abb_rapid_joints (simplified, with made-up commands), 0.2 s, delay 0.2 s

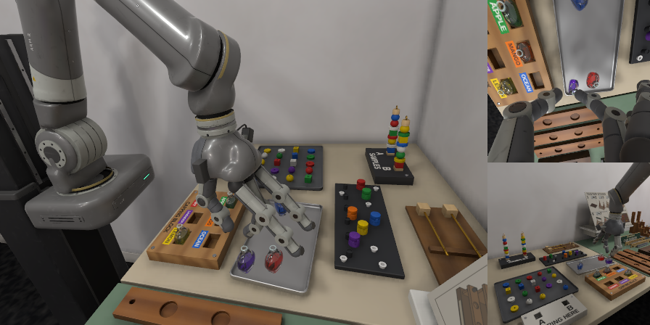R joints 2 12 -20 116 -10 59 -21, 498 -159 92, 5 -1 -100, 94 -33 5, 21, tips 0 -23 175, 30 119 162, 0 21 178, -30 119 162. Torso joints 610. Base. Camera 606 -521 391, -20 88 -43, 98 17 -11
MoveAbsJ [1.8,11.6,-20.1,115.9,-10.1,58.8,-21.1], v10, fine, tool0;
g_MoveTo 21.3;
Set_thumb [0.0,-23.5,175.4];
Set_index [30.3,118.6,162.2];
Set_middle [0.0,21.1,177.9];
Set_ring [-30.3,119.4,161.5];
Set_torso [609.9];
Set_base [0.0,0.0,0.0];

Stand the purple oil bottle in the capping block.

MoveAbsJ [2.9,13.5,-20.8,113.7,-9.2,58.8,-20.7], v50, fine, tool0;
g_MoveTo 21.9;
Set_thumb [0.0,-23.8,175.1];
Set_index [30.3,124.6,157.7];
Set_middle [0.0,21.3,178.4];
Set_ring [-30.3,124.1,157.0];
Set_base [-0.1,0.0,0.0];
